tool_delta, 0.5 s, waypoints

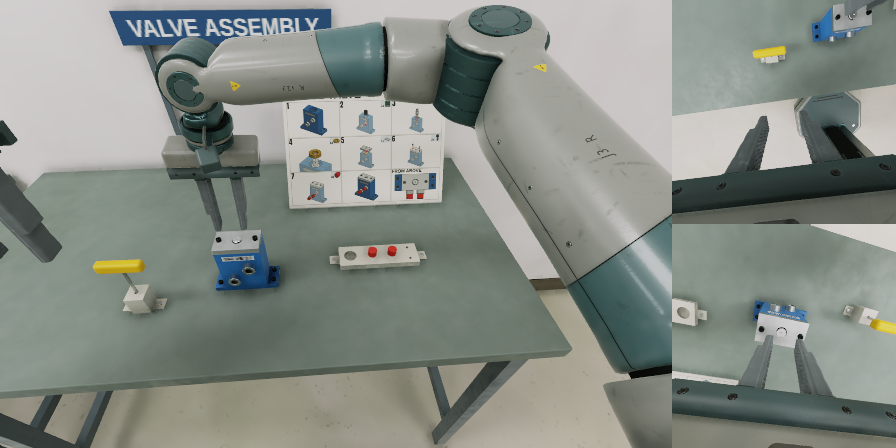R -191 390 418, -7 100 6, -99 -6 -15, 33. L -353 262 234, 0 100 0, 100 0 8, 48. Camera 558, 0 69 73, 100 0 0

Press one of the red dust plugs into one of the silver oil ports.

R492359519467470422500 L501502500500500500500
